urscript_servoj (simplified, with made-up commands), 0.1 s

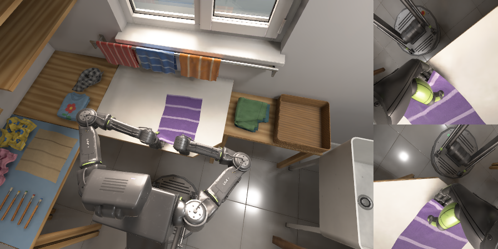R joints 70 32 -78 126 65 -100 -92, 399 -96 835, 75 0 -67, -67 1 -75, 31, tips 15 24 124, 21 70 125, 4 70 125, -13 70 122, -28 71 109. L joints 96 32 -105 127 76 -79 -84, 391 100 837, 74 0 -67, 67 0 74, 30, tips 15 -25 124, 21 -69 125, 4 -70 126, -12 -70 122, -27 -71 109. Torso joints 329. Base. Camera 95 -231 1887, 36 16 -92, 25 -97 -7
right: servoj([1.2146, 0.5633, -1.3552, 2.1909, 1.1340, -1.7438, -1.5995])
right: rq_move(173)
right: set_thumb([0.015, 0.024, 0.124])
right: set_index([0.021, 0.070, 0.125])
right: set_middle([0.004, 0.070, 0.125])
right: set_ring([-0.013, 0.070, 0.122])
right: set_little([-0.028, 0.071, 0.109])
left: servoj([1.6703, 0.5633, -1.8272, 2.2150, 1.3247, -1.3754, -1.4598])
left: rq_move(176)
left: set_thumb([0.015, -0.025, 0.124])
left: set_index([0.021, -0.069, 0.125])
left: set_middle([0.004, -0.070, 0.126])
left: set_ring([-0.012, -0.070, 0.122])
left: set_little([-0.027, -0.071, 0.109])
set_torso([0.329])
set_base([0.000, 0.000, 0.0000])

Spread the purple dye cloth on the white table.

right: servoj([1.2152, 0.5606, -1.3514, 2.2096, 1.1496, -1.7576, -1.5796])
right: set_index([0.021, 0.069, 0.125])
right: set_ring([-0.012, 0.069, 0.121])
left: servoj([1.6713, 0.5647, -1.8263, 2.2394, 1.3216, -1.3819, -1.4380])
left: set_index([0.021, -0.070, 0.125])
left: set_ring([-0.012, -0.069, 0.122])
set_base([0.000, 0.000, -0.0002])
